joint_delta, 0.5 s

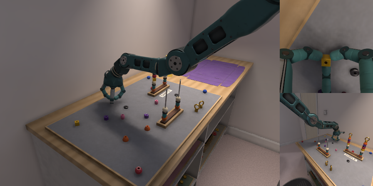R joints 5 39 45 17 -40 156, 677 -29 28, 12 2 -99, -98 -17 -12, 17, tips 0 -18 136, 15 8 136, -14 8 136. Torso joints 714. Base. Camera 45 607 510, 53 -73 -44, -80 -59 2

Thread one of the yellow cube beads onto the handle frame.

R559335894505262504486t500502499i497498498m503499499 B500500500
